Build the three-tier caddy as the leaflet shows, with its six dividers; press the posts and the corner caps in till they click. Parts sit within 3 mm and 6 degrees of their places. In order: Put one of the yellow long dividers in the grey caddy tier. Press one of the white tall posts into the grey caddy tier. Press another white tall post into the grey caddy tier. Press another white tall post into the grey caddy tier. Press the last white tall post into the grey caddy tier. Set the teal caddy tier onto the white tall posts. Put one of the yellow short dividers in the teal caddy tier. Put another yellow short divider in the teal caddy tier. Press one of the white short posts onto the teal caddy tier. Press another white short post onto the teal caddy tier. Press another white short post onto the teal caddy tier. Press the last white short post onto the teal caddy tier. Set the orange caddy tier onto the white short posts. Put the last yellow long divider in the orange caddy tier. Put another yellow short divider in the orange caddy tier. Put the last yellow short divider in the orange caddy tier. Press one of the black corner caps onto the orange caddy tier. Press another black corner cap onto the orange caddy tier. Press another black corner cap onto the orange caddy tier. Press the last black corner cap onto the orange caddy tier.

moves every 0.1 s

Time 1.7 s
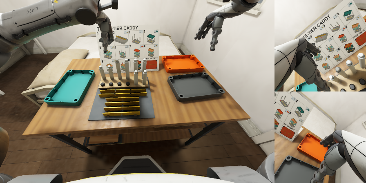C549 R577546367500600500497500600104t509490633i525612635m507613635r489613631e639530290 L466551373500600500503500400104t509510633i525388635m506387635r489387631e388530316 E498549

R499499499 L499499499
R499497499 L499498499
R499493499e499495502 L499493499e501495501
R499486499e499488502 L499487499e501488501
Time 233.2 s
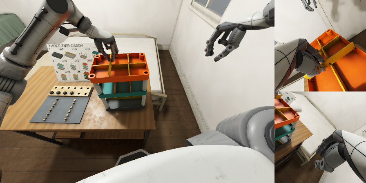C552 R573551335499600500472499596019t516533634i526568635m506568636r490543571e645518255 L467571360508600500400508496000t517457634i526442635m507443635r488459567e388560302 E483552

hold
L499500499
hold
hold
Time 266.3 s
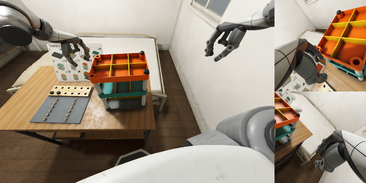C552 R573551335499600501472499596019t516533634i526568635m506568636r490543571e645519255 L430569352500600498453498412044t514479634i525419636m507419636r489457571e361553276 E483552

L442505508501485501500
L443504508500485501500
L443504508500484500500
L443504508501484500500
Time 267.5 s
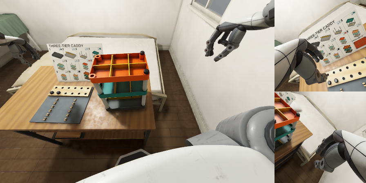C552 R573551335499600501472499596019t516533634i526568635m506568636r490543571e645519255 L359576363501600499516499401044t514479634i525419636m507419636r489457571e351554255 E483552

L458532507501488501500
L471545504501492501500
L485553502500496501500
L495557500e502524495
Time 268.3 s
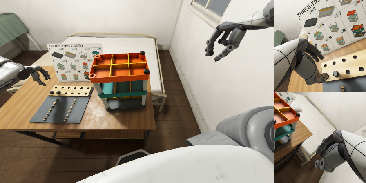C552 R573551335499600501472499596019t516533634i526568635m506568636r490543571e645519255 L349619365500600499526499403044t514479634i525419636m507419636r489457571e353572252 E483552

L501557499
L501550499
L501538499
L501523499
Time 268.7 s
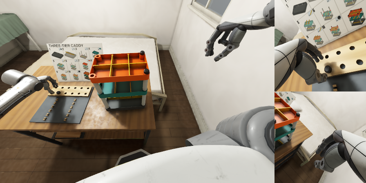C552 R573551335499600501472499596019t516533634i526568635m506568636r490543571e645518255 L349638365500600499526499403044t514479634i525419636m507419636r489457571e357583252 E483552

hold
L500501499
hold
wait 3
L501499500
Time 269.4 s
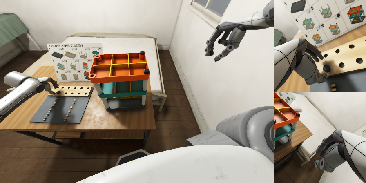C552 R573551335499600501472499596019t516533634i526568635m506568636r490543571e645518255 L349639365500600500526500403044t514479634i525419636m507419636r489457571e357584252 E483552

hold
hold
hold
L500505500t500498501i500504500m500504500
L500511500501499500500t501494501i500508500m500507500
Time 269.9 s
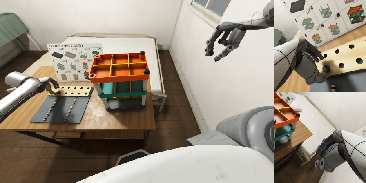C552 R573551335499600501472499596019t516533634i526568635m506568636r490543571e645519255 L349641366500600500526500403041t514478634i525422636m507421636r489457571e358585253 E483552

L501516499t501491501i500510500m500510500
L500516499t502489500i500511500m500511500
L500511499t502489500i500506500m500511500
L500505499t501495500i500506500m500506500
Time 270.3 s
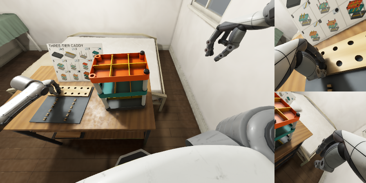C552 R573551335499600501472499596019t516533634i526568635m506568636r490543571e645519255 L349646366500600500526500404020t515469635i526432636m507433636r489457571e359588253 E483552

Lt501493498i500505499m500503498
Lt502478492i498512496m500510495r500500497
Lt504467486i497517493m499515492
Lt504462483i497519492m499517491r500500497
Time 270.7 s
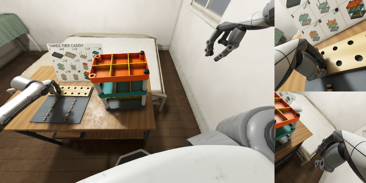C552 R573551335499600501472499596019t516533634i526568635m506568636r490543571e645518255 L349646366500600500526500404016t516467634i526434636m506434635r489457569e359588253 E483552

Lt505462482i497520492m499518491r500500497
Lt504462482r500500497
Lt504463482r500500497
Lt504463482r500499497
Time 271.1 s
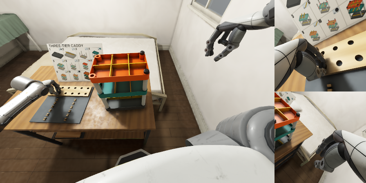C552 R573551335499600501472499596019t516533634i526568635m506568636r490543571e645518255 L349646366500600501527501404016t516466634i527434635m507434635r489457565e359588253 E483552

L501499499t504464483i495519492r500499497
L501489499t504463483r500499497
L503477499t504463483i495520492
L515465500500501500500t504463483r500499498e493483502
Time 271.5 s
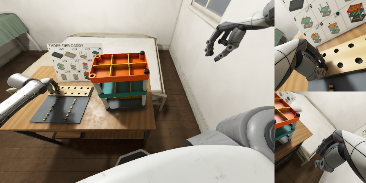C552 R573551335499600500472499596019t516533634i526568635m506568636r490543571e645518255 L350641366500600501527500404016t516466634i525433636m507434635r489455562e358586252 E483552

L529461501500502500500t504463483
L539460502499503500500t504463483i497521491r500498499
L544461503499503500500t504463483
L546461503499503500500t504463483
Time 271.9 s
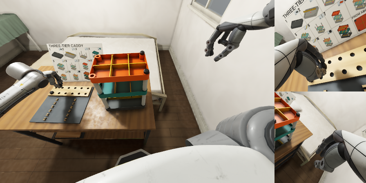C552 R573551335499600500472499596019t516533634i526568635m506568636r490543571e645518255 L366625367499600500523500403016t516466634i525433635m507434635r489453560e357581254 E483552

L546461503t504463483
L546461503499502499500t504463483
L546461503499503499500t504463483
L546461502499503499500t504463483
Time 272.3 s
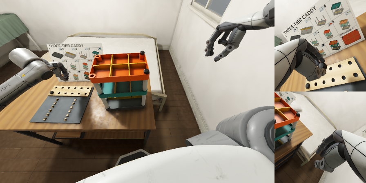C552 R573551335499600500472499596019t516533634i526568635m506568636r490543571e645518255 L385609368500600500520500402016t516466634i525433635m507434635r489453560e358577261 E483552

L546461502499503499500t504463483
L546461503499503500500t504463483e509483527
L545461503499503500500t504463483
L545461502499503500500t504463483
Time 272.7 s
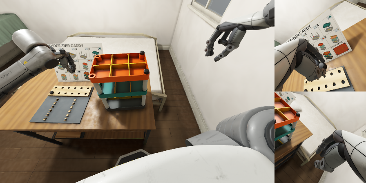C552 R573551335499600500472499596019t516533634i526568635m506568636r490543571e645518255 L403594369500600499516499401016t516466634i525433635m507434635r489453560e361570271 E483552

L545462502t504463483
L545462502500503499500t503463483
L545461502t503463483
L545461502499503500500t503463483
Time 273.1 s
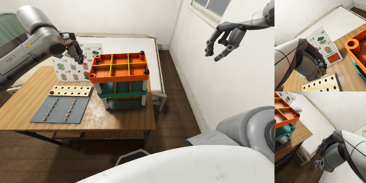C552 R573551335499600500472499596019t516533634i526568635m506568636r490543571e645518255 L422578371500600499513499401016t516466634i525433635m507434635r489453560e369564284 E483552

L545462502499503500500t503463483
L546464502499503500500t503463483
L544468502t503463483
L536483502500502499500t503463483
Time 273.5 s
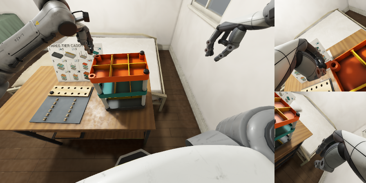C552 R573551335499600500472499596019t516533634i526568635m506568636r490543571e645518255 L441564372500600497509497400016t516466634i525433635m507434635r489453560e380554296 E483552

L525499501500502499500t503463483
L512504499t503463483
Lt503463483
L499500498t503463483
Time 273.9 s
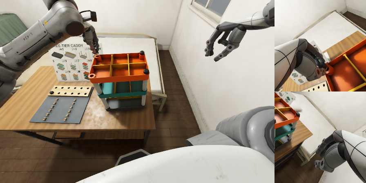C552 R573551335499600500472499596019t516533634i526568635m506568636r490543571e645518255 L445565372500600497508497400016t516466634i525433635m507434635r489453560e384554300 E483552

Lt503463483
Lt503463483
Lt503463483
Lt502463483
Lt502463483
Lt502463483
L499499498t502464483
Lt502464483
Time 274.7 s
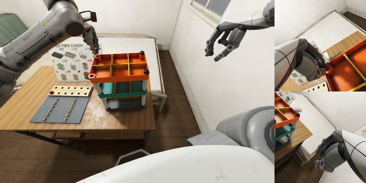C552 R573551335499600500472499596019t516533634i526568635m506568636r490543571e645518255 L445566372500600497508497400016t516466634i525433635m507434635r489453560e384554300 E483552

Lt502464483
L499501498502500500500t502464483
L499503498506500500500t502464483
L499504497507501500500t502464483
L499505497t502464483
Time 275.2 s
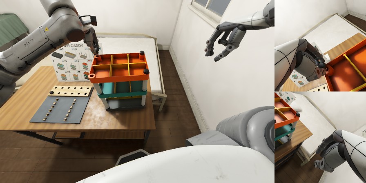C552 R573551335499600500472499596019t516533634i526568635m506568636r490543571e645518255 L445567372500600503507503400016t516466634i525433635m507434635r489453560e382557298 E483552

L499507498t502464483
L499509499t502464483e498503498
L499508499t502464483
L499504499t502464483
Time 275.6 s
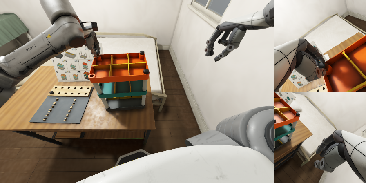C552 R573551335499600500472499596019t516533634i526568635m506568636r490543571e645518255 L445570372500600504507504400016t516466634i525433635m507434635r489453560e381558297 E483552

Lt502464483
L499500498t501464483
Lt501464483
L499502499t501464484
L499507499t501464484
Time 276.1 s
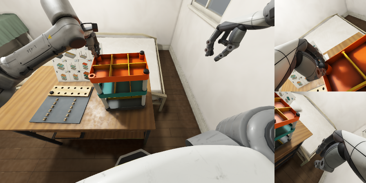C552 R573551335499600500472499596019t516533634i526568635m506568636r490543571e645518255 L445571372500600504507504400016t516466633i525433635m507434635r489453560e381559297 E483552

L499510498t501464484
L499513498t501464484m499517492
L499514499t501464484
Lt504463483i497520492m499518491
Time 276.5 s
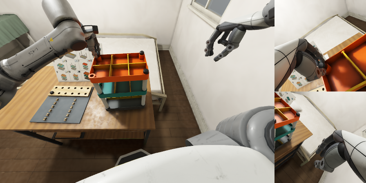C552 R573551335499600501472499596019t516533634i526568635m506568636r490543571e645519256 L445572373501600506507505400016t516466633i525433635m506434635r489453560e380560297 E483552

L499510499t504463483
L498504499t504463483
L498501499t504463483
L499501499t504463483
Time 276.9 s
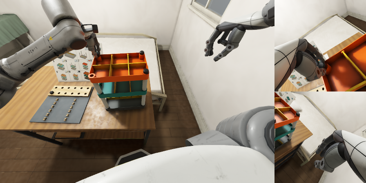C552 R573551336499600500472499596019t516533634i526568635m506568636r490543571e645518255 L445571372501600504507504400016t516466633i525433635m505434634r489453560e381559297 E483552

Lt504463483
Lt504463483
Lt504463483
Lt502480493i499511496m501509496
Lt500499500i500501500m500501500
Lt500501500i500499500m500499500
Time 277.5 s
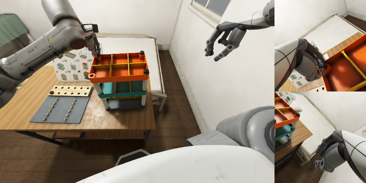C552 R573551335499600501472499596019t516533634i526568635m506568636r490543571e645518255 L445571372500600504507504400017t516466633i526432635m505433635r489453560e381559297 E483552

hold
Lt500500499i499499500
Lt500500499m500499500
Lt499504500i500495500m499495500
Lt499509501i500491500m500489501r500502505
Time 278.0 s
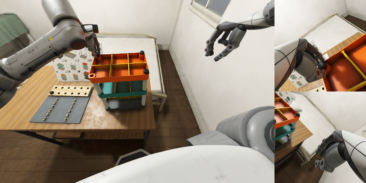C552 R573551335499600500472499596019t516533634i526568635m506568636r490543571e645518255 L445572372500600504507504400022t515469633i525429636m505432634r489453560e381559297 E483552

Lt498511501i500488500m501484501r500503507
L499499499i500493500m502490501r500503507
Lt499503500m502497500r500501506
hold
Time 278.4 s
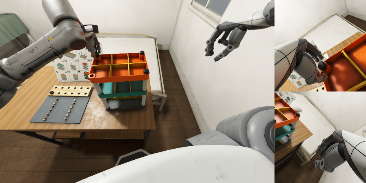C552 R573551335499600500472499596019t516533634i526568635m506568636r490543571e645518255 L445572372500600504507504400045t514479634i525419636m506418635r489457569e381560297 E483552

hold
Lm500501500r500500501
L499491498
L499477498
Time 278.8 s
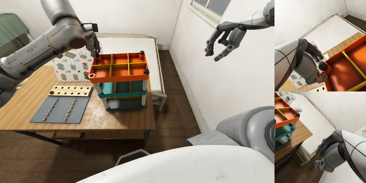C552 R573551335499600500472499596019t516533634i526568635m506568636r490543571e645518255 L445570372500600504507504400044t514479634i525419636m507419635r489457571e381559297 E483552

L489478498
L472496497500499500500
L458517496
L452527496499499500500
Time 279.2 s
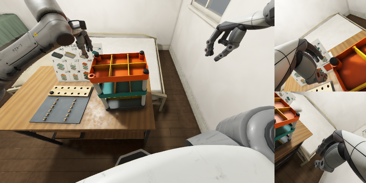C552 R573551335499600500472499596019t516533634i526568635m506568636r490543571e645518255 L433570371500600504508504400044t514479634i525419636m507419635r489457571e375558292 E483552

L452530496
L453531496
L454531496e478516468
L454531496500499500500e480513469
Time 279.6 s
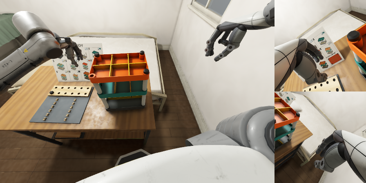C552 R573551335499600500472499596019t516533634i526568635m506568636r490543571e645519255 L414583370500600503508503400044t514479634i525419636m507419635r489457571e366566280 E483552

L454531496
L454532496
L454531496500499500500
L453531496
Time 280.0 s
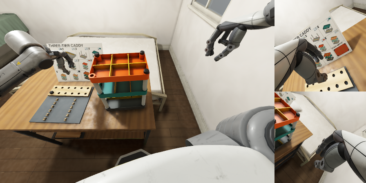C552 R573550335499600501472499596019t516533634i526568635m506568636r490543571e645519255 L395596369500600502510502400044t514479634i525419636m507419635r489457571e359571268 E483552

L453531496
L454531496
L454531497500499500500
L454531497499499500500
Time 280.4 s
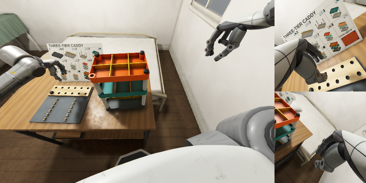C552 R573550335499600501472499596019t516533634i526568635m506568636r490543571e645519255 L376610369501600501510501401044t514479634i525419636m507419635r489457571e356574259 E483552

L454531496
L454531496500499501500
L455531496e499505493
L455531496e500504496
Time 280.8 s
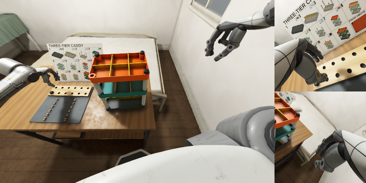C552 R573551335499600501472499596019t516533634i526568635m506568636r490543571e645519255 L357623367500600500511500401044t514479634i525419636m507419635r489457571e355577254 E483552

L455530496
L455531496500499500500
L459530497
L467526498500499501500
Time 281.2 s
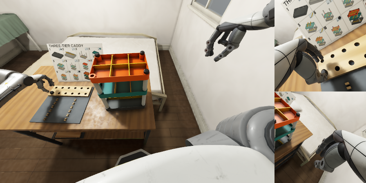C552 R573551335499600501472499596019t516533634i526568635m506568636r490543571e645519255 L339636366501600500512500401044t514479634i525419636m507419635r489457571e356579254 E483552

L479517498
L492507499
L499501499
hold
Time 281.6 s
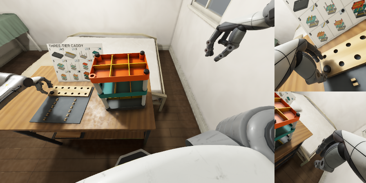C552 R573551335499600501472499596019t516533634i526568635m506568636r490543571e645519255 L335640366500600500512500401044t514479634i525419636m507419635r489457571e357581256 E483552

hold
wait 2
L502499500
hold
hold
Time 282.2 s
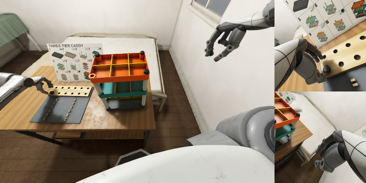C552 R573551335499600501472499596019t516533634i526568635m506568636r490543571e645519255 L336640366500600500512500401044t514479634i525419636m507419635r489457571e357581256 E483552

hold
L500504499t500497500i500504500m500504500
L501511498t501494500i500507500m500507500
L501516498t501491500i500510500m500510500
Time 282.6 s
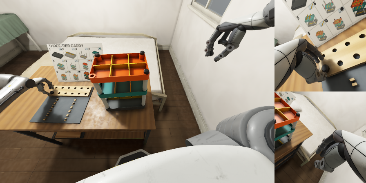C552 R573551335499600501472499596019t516533634i526568635m506568636r490543571e645519255 L336643366500600500512500401034t514475634i525424636m507425635r489457571e358582256 E483552

L500515498t502489500i500511500m500510500
L501510499t502490500i500511500m500511500
L501505499t501491501i500506500m500505500
Lt500495498i500504498m500503498
